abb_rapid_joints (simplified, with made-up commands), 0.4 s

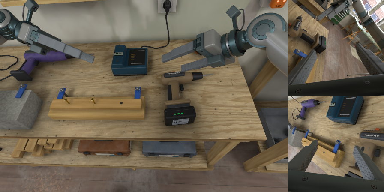R joints 75 74 -69 102 123 -59 17, 612 -337 213, 31 72 -62, 17 -69 -70, 90. L joints 83 31 -79 86 -31 60 -16, 601 -49 281, -31 -90 -29, -62 -4 78, 100. Torso joints 705. Camera 203 -264 635, 56 7 -83, 0 -100 -8
T_ROB_R: MoveAbsJ [75.5,74.1,-69.1,102.1,122.8,-58.8,17.1], v10, fine, tool0;
T_ROB_R: g_MoveTo 90.0;
T_ROB_L: MoveAbsJ [83.5,31.3,-79.2,85.6,-30.5,59.9,-16.3], v10, fine, tool0;
T_ROB_L: g_MoveTo 100.0;
Set_torso [705.1];

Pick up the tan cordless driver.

T_ROB_R: MoveAbsJ [85.2,60.4,-79.2,102.5,100.2,-86.1,40.1], v200, fine, tool0;
T_ROB_L: MoveAbsJ [76.6,31.8,-77.4,85.3,-17.5,54.3,-2.7], v80, fine, tool0;
